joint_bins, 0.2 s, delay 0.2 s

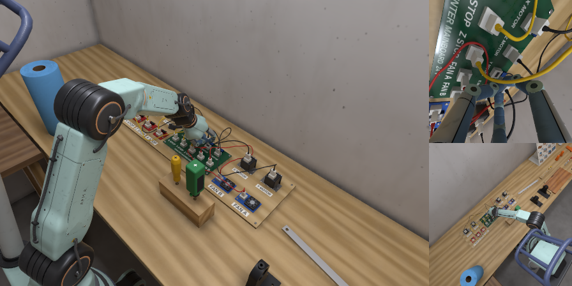R joints -15 14 102 -29 27 36, 566 105 926, 50 -5 -86, 86 5 50, 5, tips 0 -1 143, 14 5 145, -15 5 144. Torso joints 153. Base. Camera -23 -457 1679, 55 48 -69, 69 -72 4

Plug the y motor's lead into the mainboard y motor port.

128 129 130 124 124 133 0 128 128 128 128 128 128 128 128 128 128 128 128 128
